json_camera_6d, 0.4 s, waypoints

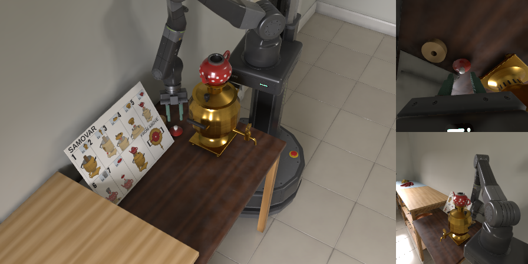R -96 -61 1917, 4 89 45, 99 -10 9, 40. Camera 1429, 0 -69 -73
{"arm": {"position": [-0.096, -0.061, 1.917], "rotation": [-0.125, -0.446, 0.886, 0.991, -0.096, 0.092], "gripper": 0.040}}

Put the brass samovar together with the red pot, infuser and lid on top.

{"arm": {"position": [-0.093, -0.026, 1.935], "rotation": [-0.125, -0.442, 0.888, 0.991, -0.096, 0.091], "gripper": 0.040}}
